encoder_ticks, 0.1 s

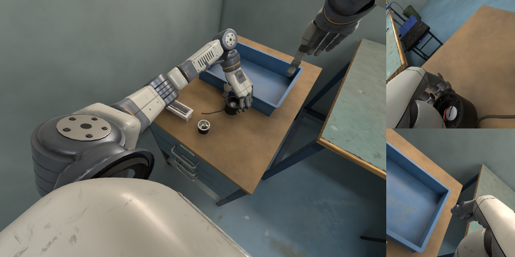R joints 110 7 -93 73 -105 81 -112, 537 49 267, 0 0 -100, 100 0 0, 96, tips 15 -12 123, 21 106 124, 4 106 125, -13 107 122, -28 104 102. L joints 53 27 -31 61 79 -100 -82, 486 161 50, 0 0 -100, 18 98 0, 53, tips 16 -13 125, 21 -81 126, 4 -82 126, -13 -75 122, -27 -77 109. Torso joints 499. Camera 92 42 514, 40 32 -86, 63 -78 0
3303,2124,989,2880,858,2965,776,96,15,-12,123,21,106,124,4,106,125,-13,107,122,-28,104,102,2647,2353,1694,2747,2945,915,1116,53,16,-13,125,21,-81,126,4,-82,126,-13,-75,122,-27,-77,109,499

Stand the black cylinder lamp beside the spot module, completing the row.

3303,2124,989,2881,858,2965,776,96,15,-12,123,21,106,124,4,106,125,-13,107,122,-28,104,102,2659,2356,1699,2760,2950,898,1134,38,16,-30,123,21,-71,125,4,-74,125,-13,-74,122,-27,-76,109,499
